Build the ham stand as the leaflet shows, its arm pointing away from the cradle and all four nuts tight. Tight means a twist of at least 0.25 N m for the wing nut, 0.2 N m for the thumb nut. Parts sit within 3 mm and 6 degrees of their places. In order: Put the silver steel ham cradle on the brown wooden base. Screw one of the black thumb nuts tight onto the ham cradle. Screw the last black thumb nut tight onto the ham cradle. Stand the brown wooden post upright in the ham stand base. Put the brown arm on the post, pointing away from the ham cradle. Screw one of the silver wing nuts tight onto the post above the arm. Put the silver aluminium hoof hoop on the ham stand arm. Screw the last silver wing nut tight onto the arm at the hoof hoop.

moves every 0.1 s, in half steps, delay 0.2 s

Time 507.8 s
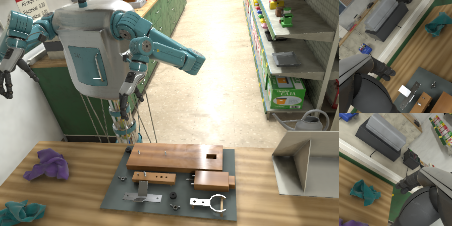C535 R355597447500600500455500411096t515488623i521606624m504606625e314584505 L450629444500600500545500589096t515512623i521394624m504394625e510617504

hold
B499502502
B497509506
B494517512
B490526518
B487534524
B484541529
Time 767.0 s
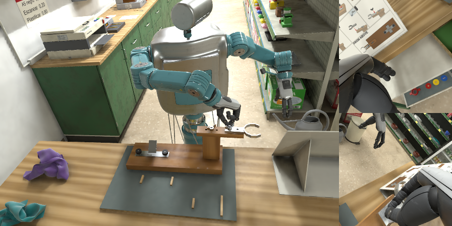C535 R536650434501600500599499513000t516542622i517552623m507545565e460612474 L608684495499599513495487599096t515512623i521394624m504394625e629665575

R501484498t500497501i500503501m500500502
R500480500t500491502i499508502m500500502
R500482500t500485502i499513502m500500502
R500486500t500483501i499517501
R500492500t500484500i499516500
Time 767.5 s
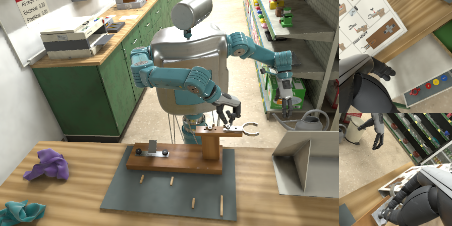C535 R536646434500600500599500513000t515536624i516559625m506543574e461611474 L608684495499599513495487599096t515512623i521394624m504394625e629665575

R500496500
hold
Ri500501500
hold
R500504500500488500500
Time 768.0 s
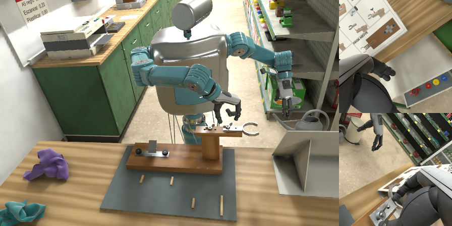C535 R536645434500600500599500513027t515518625i515576625m506543574e461610475 L608684495499599513495487599096t515512623i521394624m504394625e629665575

R500508500500468500500
R500512500496454499500
R499512504485446494500
R496514505476444489500
R492514504472444484500
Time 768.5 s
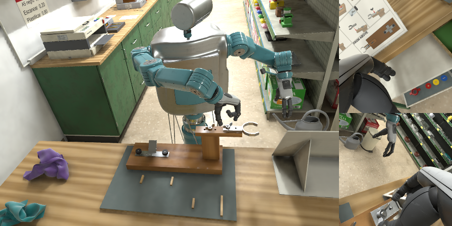C535 R536647434502600498593499537027t515517625i515576625m506543574e470611476 L609684495499599513495487599096t515512623i521394624m504394625e629665575

R493514502473444480500t500504500i500497500
R492514501475442476500t500510500i500491500
R493514500481450478500t500513500i500488500e491512498
R498512499496492495500t500503499i500497499
R504508498512534517500t500509498i501492498m500500498
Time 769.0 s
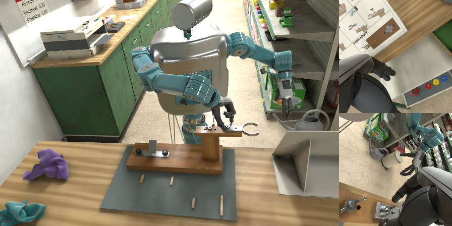C535 R535650434526595481562499578019t515523625i515571626m506543574e468615475 L608684495499599513495487599096t515512623i521394624m504394625e629665575

R508504499524556525500t500503500i500496500m499500500
R508502499528562523500t500505499i500494499
R504500495530562520500t502509498i501491498m500500497
R502502494528556516500t503515496i502486496
R504500495517536508500t503516496i502486496
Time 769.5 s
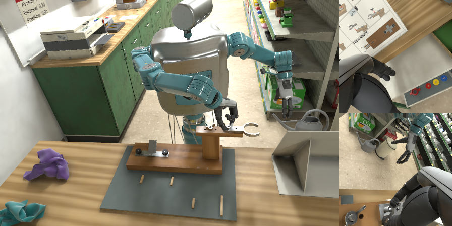C535 R536652434507599490585500552009t513529624i516563625m506543574e469615475 L608684495499599513495487599096t515512623i521394624m504394625e629665574

R501500498506514502500t504516495i502486495m500500497
Rt505514496i501489496m500500497
Rt506512497i501489497m500500497
Rt506510497i501491497m500500497
Rt506509498i501493498m500500497
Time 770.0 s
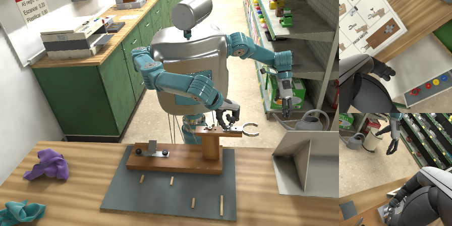C535 R536652434500600500594500533003t511533623i516559624m506543568e470614476 L608684495499599513495487599096t515512623i521394624m504394625e629665574

Rt505507499i500495499m500500497
R500500497500504500500t506511497i501491497m500501498
R500502497500512500500t506516495i502486495
R500502497499524502500t506517495i502485495m500501499e457492490
R498502499500536500500m500501499
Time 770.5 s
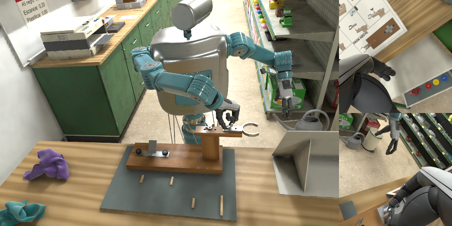C535 R536652433500600500595500532003t511533624i517559625m506544564e470614476 L608684495499599513495487599096t515512623i521394624m504394625e629665574

R500502500500546500500
R500502500500550500500t507517495i501484494
R498502499500540500500
R498502499501522498500t510518495i502484494
hold
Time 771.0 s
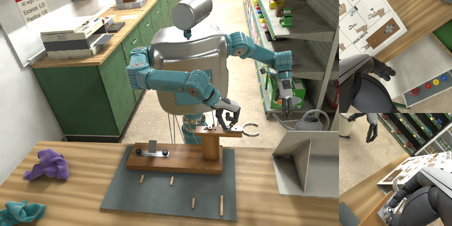C535 R536652434500600500600500497003t509534623i516559625m506545563e456612473 L608684495499599513495487599096t515512623i521394624m504394625e629665575

hold
hold
R500502497499514502500e490486503
R500502497499528502500
R500502497500534500500t512518494
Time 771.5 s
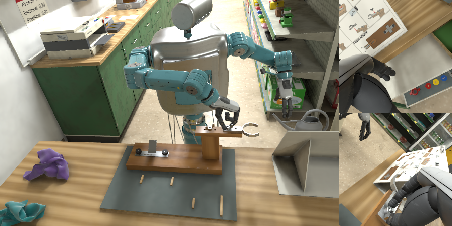C535 R536652434500600501600500491002t509534623i517559625m506545563e454611473 L608684495499599513495487599096t515512623i521394624m504394625e629665575

R498502499500532500500
R498502499500522500500
hold
hold
Rt514518494
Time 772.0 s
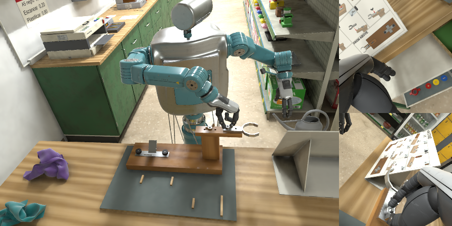C535 R536652434501600501595500469002t508535623i518559625m506545563e450607474 L608684495499599513495487599096t515512623i521394624m504394625e629665574

hold
R500502497499506502500
R500502497499516502500
R498502499499524502500t515518494e497472508
R498502499499526502500
R498502499499520502500
R498502499499512502500t517518494
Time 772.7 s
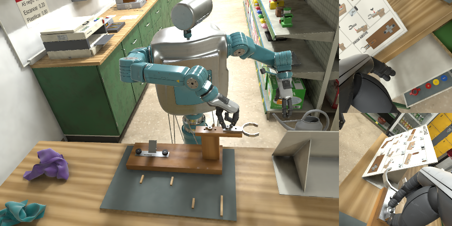C535 R536652434500600500592500461002t508535623i518559625m506545563e449604475 L608684495499599513495487599096t515512623i521394624m504394625e629665574

hold
hold
R498500499500476500500t512514496i501488496
R498500499500448500500t505505499i500496499
R500500497500436500500t499500500i500501500
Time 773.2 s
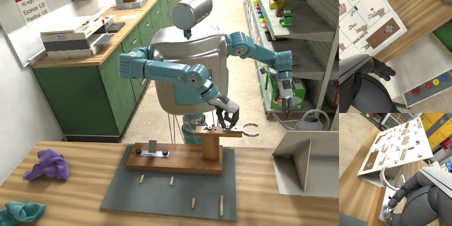C535 R536652433500600500589500454002t508535623i518559625m506545563e449601476 L608684495499599513495487599096t515512623i521394624m504394625e629665575

R500500500499434502500t497499500
R502500501499442502500t496498499i500501499
R500494500500456500500t498497499i500501499
R493474502t501494500i500504500m500499502
R479454504500498500500t503495501i499504500m500499504e486470502
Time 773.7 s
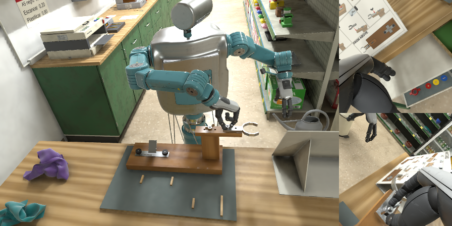C535 R536652433500600499600500504005t509533624i518562625m506545563e457612474 L608684495499599513495487599096t515512623i521394624m504394625e629665575

R448450509499518502500t505491501i499509500m500500506
R420456513502530501500t504487501i498513500m500500506
R401462518501536498500t504484500i499517500m500500506
R394468521501536498500t503482500i499518500m500499505e371470525
R394470521500538500500e381470535
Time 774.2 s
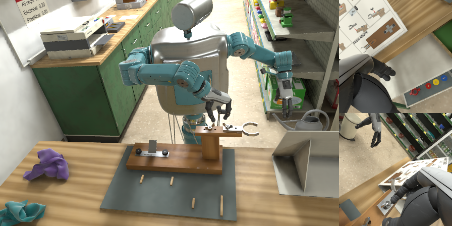C535 R526642435499600499600501502020t512523624i517571625m506544569e447607474 L609684495499599513495487599096t515512623i521394624m504394625e629665574

R394472521502538501500e395472544
R394472518502536501500t500496500e403478550
R394472518502536501500t500498500e407482558
R393472520502536501500e416488559
R393472520500536500500e420494563
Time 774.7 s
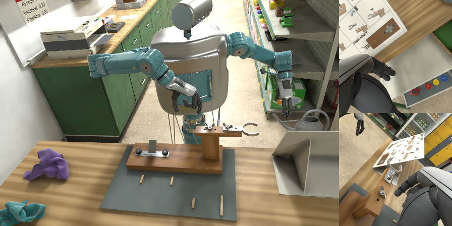C535 R497634440500600499595500468046t515505624i516589625m506543574e415599484 L608684495499599513495487599096t515512623i521394624m504394625e629665575

R397474518500536500500e429496564
R404474518502534501500
R421480516502528501500
R440484510502520501500
R466492505502512501500
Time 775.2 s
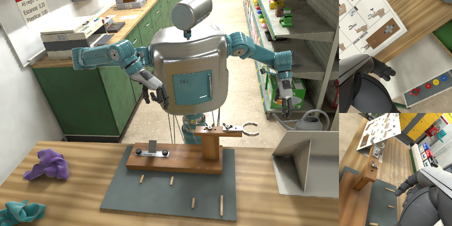C535 R470627445500600499579500439047t515504624i516589625m506543574e395598501 L608684495499599513495487599096t515512623i521394624m504394625e629665574

R489496502
hold
hold
hold
hold
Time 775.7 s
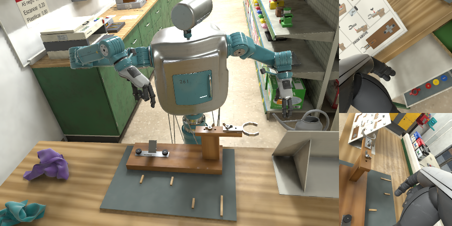C535 R462625447500600500573500431047t515504624i516589625m506543574e391599506 L608684495499599513495487599096t515512623i521394624m504394625e629665574

hold
hold
hold
hold
hold
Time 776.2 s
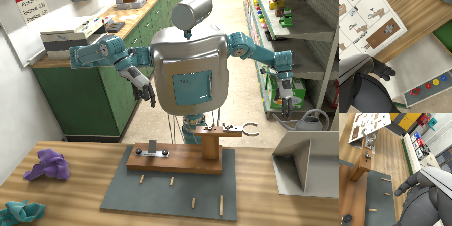C535 R462625447499600500573500431047t515504624i516589625m506543574e391599505 L608684495499599513495487599096t515512623i521394624m504394625e629665574

hold
hold
hold
hold
hold
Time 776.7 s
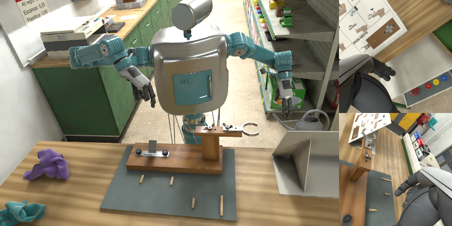C535 R462625447499600500573500431047t515504624i516589625m506543574e391599505 L608684495499599513495487599096t515512623i521394624m504394625e629665574

done
